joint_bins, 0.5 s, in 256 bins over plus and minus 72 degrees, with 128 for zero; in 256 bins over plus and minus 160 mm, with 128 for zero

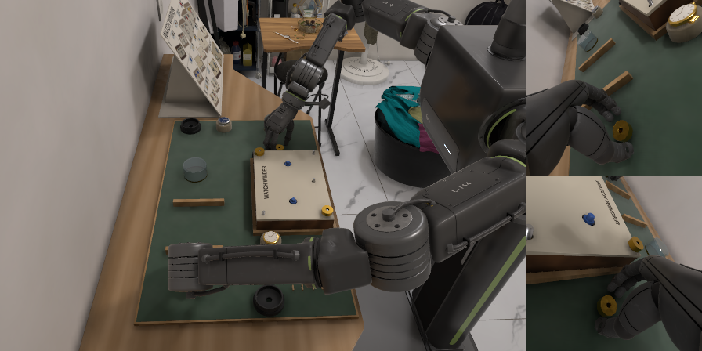R joints 98 70 -124 126 55 -33 33, 435 -208 847, 0 0 -100, 77 63 1, 36, tips 13 15 104, 19 63 105, 5 64 105, -9 34 55, -18 33 50. L joints 85 32 -108 46 140 -62 -83, 627 213 847, 0 0 -100, -16 99 0, 37, tips 12 -15 104, 20 -65 105, 5 -64 105, -8 -34 55, -18 -33 50. Torso joints 684. Base. Camera 552 685 1539, -6 -74 -67, -100 6 3

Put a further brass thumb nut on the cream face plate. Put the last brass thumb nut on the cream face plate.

127 128 128 128 128 128 128 97 128 132 128 129 124 128 128 125 128 128 128 128 128 128 128 128 128 128 127 128 128 128 97 128 124 128 128 132 128 128 132 128 128 128 128 128 128 128 128 128 128 128
